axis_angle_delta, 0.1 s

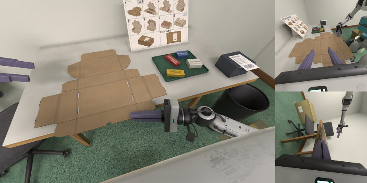R 344 -62 817, 33 93 -13, 38 0 93, 5. L 550 274 957, 2 -91 -42, -100 -2 0, 60. Base. Head -16 52. Camera 142 -21 1240, 59 -17 -79, -27 -96 0

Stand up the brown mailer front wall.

right position: 0.5 0.0 1.4; rotation: -0.07 1.00 0.00 8.1; gripper: 0.0
left position: 0.0 0.0 0.0
base: 0.0 0.0 0.0
